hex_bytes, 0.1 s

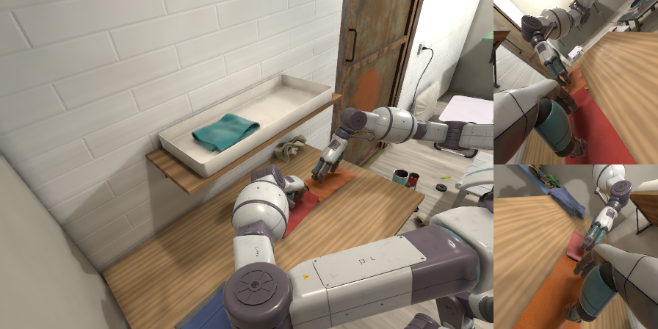R 258 786 902, -14 99 8, -76 -6 -64, 72, tips 21 12 153, 30 104 155, 6 104 155. L 85 787 749, -7 99 16, -72 6 -69, 71, tips 21 -12 153, 30 -104 154, 6 -104 154. Base. Camera 844, -7 61 79, 99 11 0

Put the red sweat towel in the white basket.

8007FA81980C8087FE6568008008008008008008008008007F480481B7F780B80164F800800800800800800800800800800800800
